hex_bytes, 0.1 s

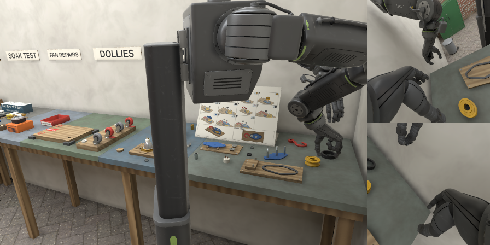R 463 404 803, 0 100 0, 97 0 -24, 25, tips 12 14 104, 13 65 105, 5 37 62, -8 34 55, -18 32 50. L 532 327 972, 0 100 0, 7 0 100, 81, tips 13 7 104, 18 -86 105, 3 -88 105, -10 -88 103, -24 -87 86. Base. Camera 543, -2 32 95, 100 5 0

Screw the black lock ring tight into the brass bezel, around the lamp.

800800800800800800B0C80080080080080080080080080080080080080080080075A8AF8BA80180269718E80080080080080080080081080080080C801800800800800800800
